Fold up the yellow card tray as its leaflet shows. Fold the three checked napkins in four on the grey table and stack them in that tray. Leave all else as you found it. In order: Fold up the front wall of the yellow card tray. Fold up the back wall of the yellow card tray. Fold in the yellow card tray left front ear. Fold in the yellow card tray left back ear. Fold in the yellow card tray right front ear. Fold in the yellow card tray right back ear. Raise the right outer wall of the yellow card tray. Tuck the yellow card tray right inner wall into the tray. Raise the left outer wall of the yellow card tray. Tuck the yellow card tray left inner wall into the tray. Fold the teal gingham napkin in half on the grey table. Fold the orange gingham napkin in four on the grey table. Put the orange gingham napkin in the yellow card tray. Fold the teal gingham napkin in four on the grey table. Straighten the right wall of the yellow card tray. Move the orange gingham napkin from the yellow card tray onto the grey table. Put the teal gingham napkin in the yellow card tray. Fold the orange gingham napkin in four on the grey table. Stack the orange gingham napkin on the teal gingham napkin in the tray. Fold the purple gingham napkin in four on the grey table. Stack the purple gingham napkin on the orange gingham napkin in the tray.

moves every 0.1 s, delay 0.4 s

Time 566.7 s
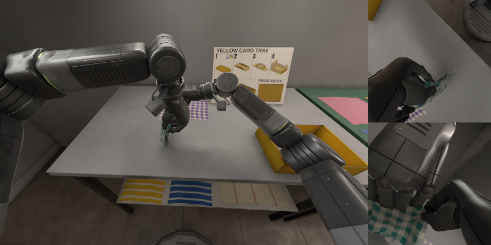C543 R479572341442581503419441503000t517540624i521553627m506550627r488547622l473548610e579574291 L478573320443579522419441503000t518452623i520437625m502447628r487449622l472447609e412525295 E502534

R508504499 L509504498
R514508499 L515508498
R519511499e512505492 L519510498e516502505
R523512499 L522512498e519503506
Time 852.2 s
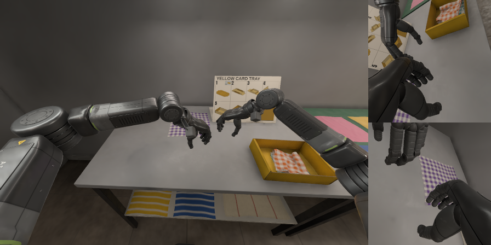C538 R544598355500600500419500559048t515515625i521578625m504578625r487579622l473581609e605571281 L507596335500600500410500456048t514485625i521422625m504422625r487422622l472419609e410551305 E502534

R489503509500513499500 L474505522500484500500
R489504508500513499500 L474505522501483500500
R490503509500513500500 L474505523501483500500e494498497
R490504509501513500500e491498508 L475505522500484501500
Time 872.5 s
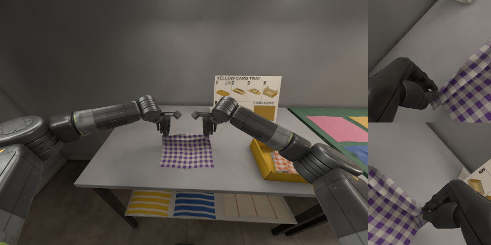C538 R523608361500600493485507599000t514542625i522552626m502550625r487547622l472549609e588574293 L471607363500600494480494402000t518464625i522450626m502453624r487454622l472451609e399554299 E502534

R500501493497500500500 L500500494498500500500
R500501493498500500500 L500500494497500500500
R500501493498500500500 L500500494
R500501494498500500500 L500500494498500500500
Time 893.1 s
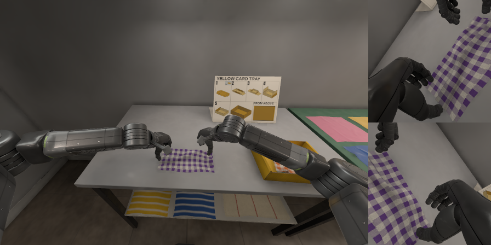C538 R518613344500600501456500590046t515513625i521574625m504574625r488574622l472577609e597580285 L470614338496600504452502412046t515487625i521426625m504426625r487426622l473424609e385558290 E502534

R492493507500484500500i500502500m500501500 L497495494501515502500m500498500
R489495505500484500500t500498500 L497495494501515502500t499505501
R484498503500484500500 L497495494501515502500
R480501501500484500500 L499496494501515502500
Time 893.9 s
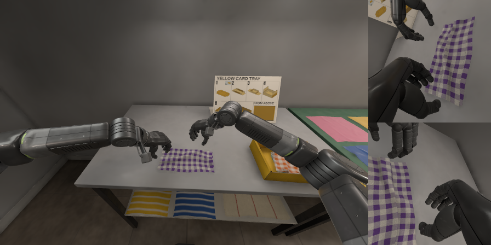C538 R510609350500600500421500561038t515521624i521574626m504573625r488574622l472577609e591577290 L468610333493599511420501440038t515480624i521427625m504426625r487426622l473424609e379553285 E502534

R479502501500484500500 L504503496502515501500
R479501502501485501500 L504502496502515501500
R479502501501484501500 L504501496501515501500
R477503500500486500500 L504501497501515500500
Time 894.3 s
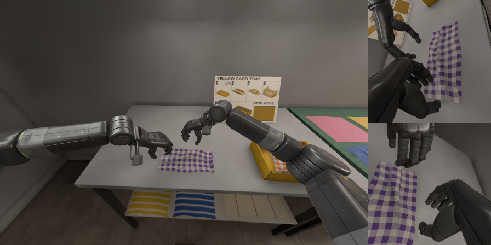C538 R502610351500600500409500542038t515521624i521574626m504574625r488574622l472577609e583577295 L469611332494599514409501458039t515480624i521427625m504426625r487426622l473424609e379553284 E502534

R472505498500489500500 L505502496502516500500
R468507497500492500500 L504502496502515500500e503501503
R468508495500495500500 L503502497502514501500
R472507495500497500500 L504504498501511501500
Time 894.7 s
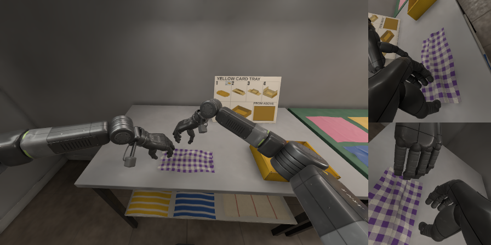C538 R493611352500600500402500521038t515521624i521574626m504574625r488574622l472577609e574577298 L470612331496598518403500477039t515480624i521427625m504426625r487426622l473424609e379554284 E502534

R479506496501498500500 L506509498500508500500
R487504497 L506509499500505500500
R495501498 L504505499
R500499499
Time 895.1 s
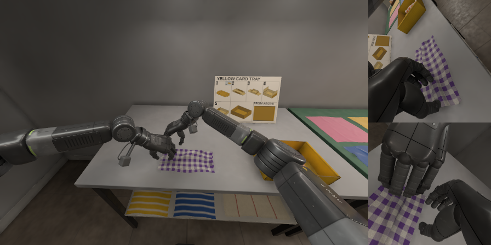C538 R481614351500600499400500509038t515521624i521574626m504574625r488574622l472577609e562577301 L472613330500598520400500498039t515480624i521427625m504426625r487426622l473424609e380555285 E502534

hold
hold
hold
hold
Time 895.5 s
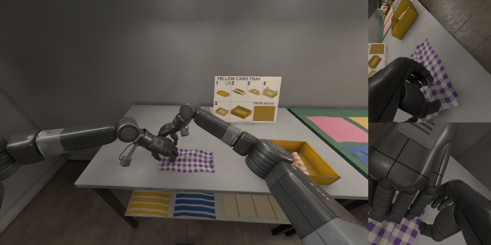C538 R475616350500600500400500507038t515521624i521574626m504574625r488574622l472577609e557578301 L473616330501598520400500506039t515480624i521427625m504426625r487426622l473424609e382557287 E502534

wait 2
R502500499 L501501499
R502502498 L501503499
R502505498 L501506499500501500500
R501508498 L501507499
R501509499 L501508498
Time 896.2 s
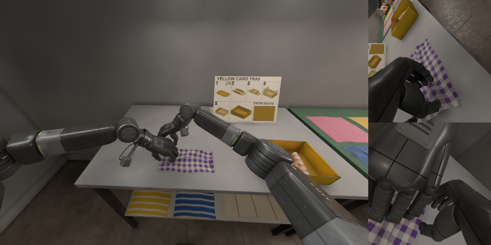C538 R475616351500600500400500507038t515521624i521574626m504574625r488574622l472577609e557578301 L473616330501598521400500506039t515480624i521427625m504426625r487426622l473424609e382557287 E502534

R501509498500501500500 L501509498
R502509498e502502499 L501509498500501500500
R502508498 L501508498
R502506499 L501507498
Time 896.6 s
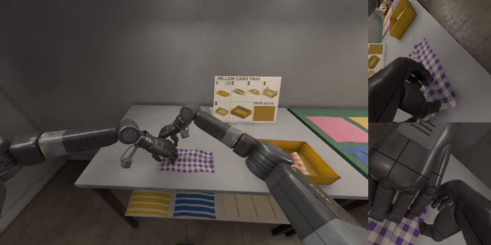C538 R475619350500600500400500507038t515521624i521574626m504574625r488574622l472577609e557579301 L473619330502598521400500507039t515480624i521427625m504426625r487426622l473424609e382558287 E502534

R501504499 L501505499
R501502499
hold
hold
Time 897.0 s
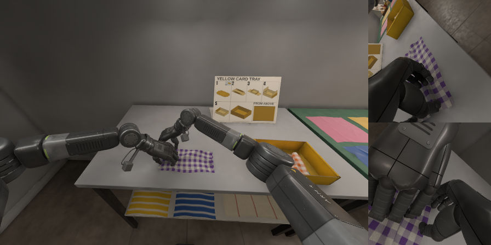C538 R475623350501600500400501508038t515521624i521574626m504574625r488574622l472577609e558581301 L473623329502598520400500508039t515480624i521427625m504426625r487426622l473424609e382560287 E502534

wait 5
R501500499 L502500499
L502501500
R501502499 L501502500
R500502499 L500503500
R500503499 L501503499
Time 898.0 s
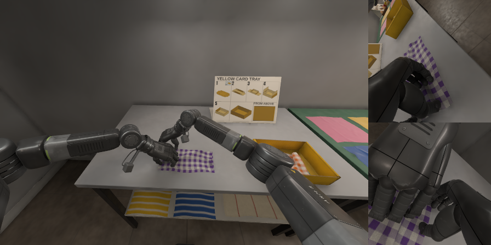C538 R475624350500600500400500508038t515521624i521574626m504574625r488574622l472577609e558582300 L473624329502598520400500508039t515480624i521427625m504426625r487426622l473424609e382561287 E502534

R501502499 L501503499
R501502499 L501502499
R501502499 L501503500i500499501
hold
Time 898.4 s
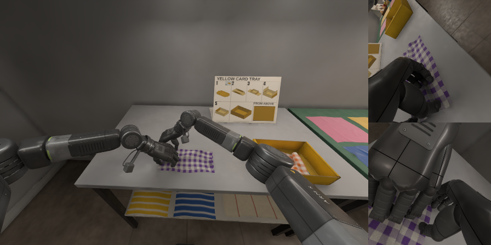C538 R475625350500600500400500508038t515521624i521574626m504574625r488574622l472577609e557582300 L474625330502598520400500508039t515480624i521427625m504426625r487426622l473424609e383562288 E502534

L500502500
hold
Li501497501
hold
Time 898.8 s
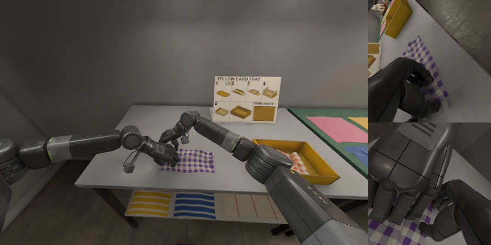C538 R475626350500600500400500508038t515521624i521573625m504574625r488574622l472577609e557583300 L474626330502598521400501508038t515480624i521428625m504426625r487426622l473424609e383562288 E502534

hold
Li500497500
Rt500504500i500495500m500495500r500495500l500494500 Lt500495500i500505500m500505500r500505500l500504500
L500502498
R502502499i500495500m500495500r500495500l500495500 Lt500495500m500505500r500505500l500504500
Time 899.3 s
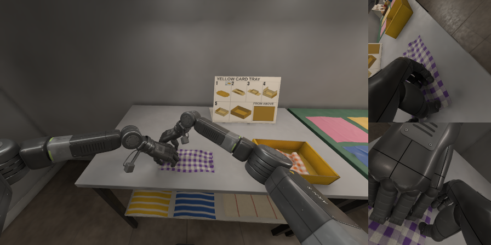C538 R475626350500600500400500508038t515520624i521573625m504573625r488574622l472577609e557583300 L474626330503598520400501508038t515480624i521428626m504426625r487426622l473424609e383562288 E502534

Rt500503500i500495500m500495500r500495500l500495500 Lt500495500i500506500m500505500r500505500l500505500
Rt500503500i500495500m500495500r500495500l500495500 Lt500496500i500506500m500505500r500505500l500505500
Ri500495500m500495500r500495500l500495500 Lt500496500i500506500m500505500r500505500l500505500
Rt500503500i500495500m500495500r500494500l500495500 Lt500495500i500506500m500505500r500505500l500505500
Rt500503500i500495500m500495500r500494500l500495500 Li500506500m500505500r500505500l500505500
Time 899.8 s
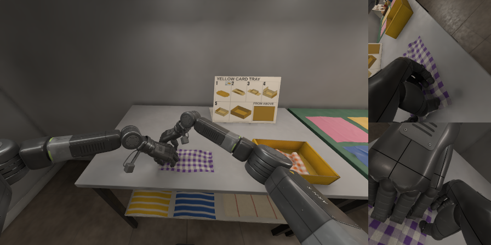C538 R475626350500600500400500508030t515524624i521569625m504568625r488569622l472571609e557583300 L474626330503598520400501508029t515475624i521431626m504432625r487431622l473428609e383562288 E502534

Rt500504500i500495500m500495500r500494500l500495500 Lt500496500i500507500m500505500r500506500l500506500
Rt500504500i500495500m500495500r500494500l500495500 Lt500495500i500507500m500505500r500506500l500506500
Rt500504500i500495500m500495500r500494500l500495500 Lt500495500i500507499m500505500r500506500l500506500
Rt500505500i500495500m500495500r500494500l500495500 Lt500495500i501507499m500505500r500506500l500506500
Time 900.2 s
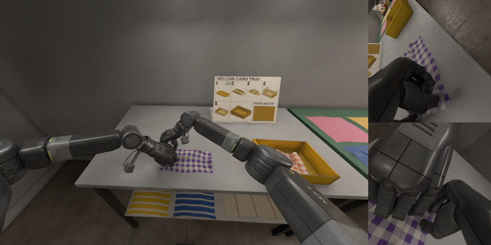C538 R475626350500600500400500508021t515527624i521563625m504562625r488562622l472564609e557583300 L474626330503598521400501508017t515470625i521437626m504438625r487438622l473435609e383562288 E502534

Rt500505500i500494500m500495500r500494500l500495500 Lt500495500i501507500m500505500r500506500l500506500
R502501499t500505500i500494500m500495500r500494500l500495500 L500502499t500495500m500505500r500506500l500506500
Rt500505500i500494499m500495500r500495499l500495500 Lt500494499i500505499m500506499r500506500l500506500
R502502499t500506500i500493499m500495500l500495500 Lt500492499i499501500m500506500
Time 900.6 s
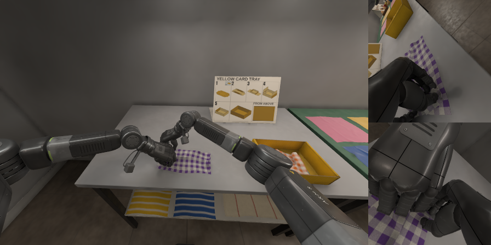C538 R475626350500600500400500508011t515530624i521558626m504556625r488555622l472558609e557583300 L474626330502598521400501508005t515464625i520445626m504444625r487445622l473442609e383562288 E502534

Rt500507500 Lt501489497i499504499m500502499
Rt500505499i500497499m500499499 Lt503475490i498512495m501506496
Rt501518494i499491497m501494497 Lt505462481i498520491m501510494
Rt503532486i498483493m501490495 Lt506459478i498523489m501511494
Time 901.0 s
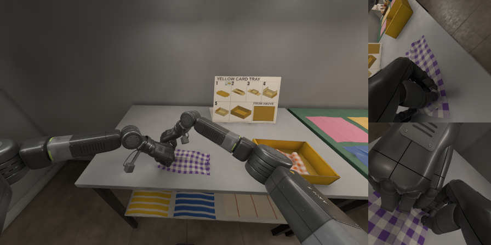C538 R475626350500600500400500508002t515534625i521552626m504550626r488548622l472552609e557583300 L474626330502598521400501508000t515463625i522449626m504450626r487452622l472449610e383562288 E502534

Rt505541478i498477489m501487493
hold
Lm503510495
R501501499
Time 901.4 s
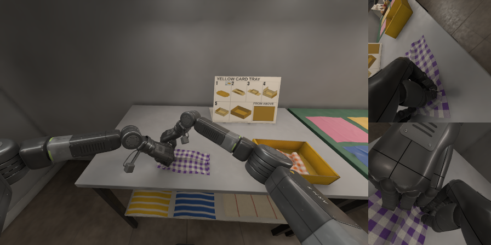C538 R475626350500600500400500508000t516536625i521551626m504549626r488547621l472549609e557582301 L474626330502598521400501508000t514459625i521449626m503451625r487453622l473451610e383562288 E502534

R501501499t504539479
hold
R501502499
hold
L500503499
hold
L500502499
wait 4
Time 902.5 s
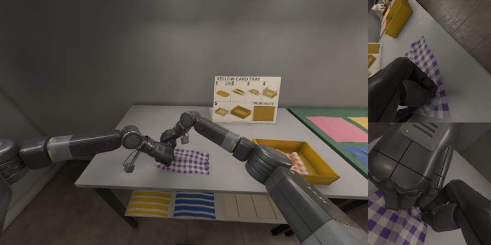C538 R475626350500600500400500508000t516538625i521551626m505547625r488547621l472549609e557583300 L474626330502598521400501508000t512457624i521449626m502451626r487453622l473451610e383562288 E502534

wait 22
Lt503489495
Lt499517501
Lt498523502
Lt497525501
Lt499529499
Lt502529497
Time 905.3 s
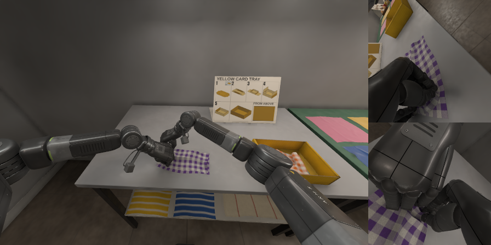C538 R475626350500600500400500508000t516538625i521551626m505547625r488547621l472549609e557583300 L474626330502598521400501508000t512457624i521449626m502452626r487453622l473451610e383562288 E502534

Lt501522497
Lt499506498
Lt498496500
L501499499t499493501
